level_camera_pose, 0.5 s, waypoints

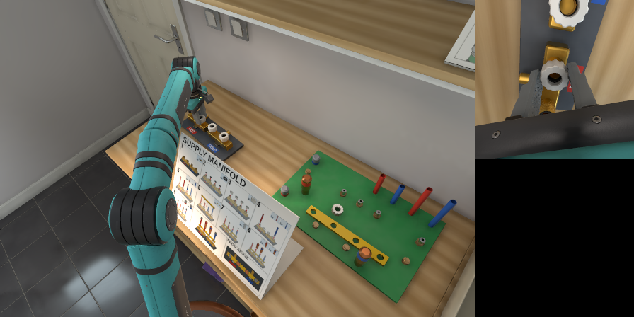R -244 754 823, 0 100 0, -44 0 -90, 33. Base. Camera 833, -10 78 62, 99 13 0
R439689456500600500456500410033 B500500500

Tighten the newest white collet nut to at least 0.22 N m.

R439689456500600500400500507023
